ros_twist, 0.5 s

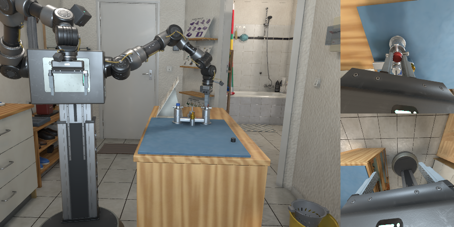R 452 61 1143, 0 0 -100, 0 -100 0, 110. L -60 793 999, 0 0 -100, 87 -50 0, 24. Base. Camera 1538 242 1292, -96 19 -21, 19 98 3

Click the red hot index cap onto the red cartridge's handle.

right_twist: {linear: {x: 0.000, y: 0.000, z: 0.000}, angular: {x: 0.00, y: 0.00, z: 0.00}}
right_gripper: {position: 0.110}
left_twist: {linear: {x: 0.001, y: -0.002, z: -0.001}, angular: {x: -0.01, y: 0.00, z: 0.00}}
left_gripper: {position: 0.035}
cmd_vel: {linear: {x: 0.000, y: 0.000}, angular: {z: 0.000}}
